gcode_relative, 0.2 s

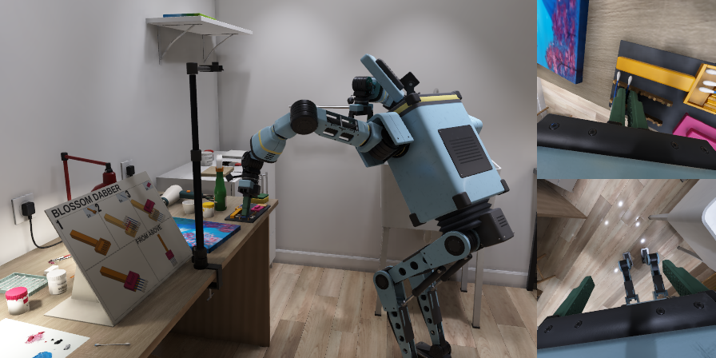R 363 43 298, 0 0 -100, 0 -100 0, 110. L 399 669 26, -23 36 -91, 50 -76 -43, 6. Base. Camera -957 1633 556, 76 -61 -23, -62 -78 -1

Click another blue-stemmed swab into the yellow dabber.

T2 G91 G1 X0.2 Y0.4 Z-0.1 A0.0 B0.0 C0.0 S8.0
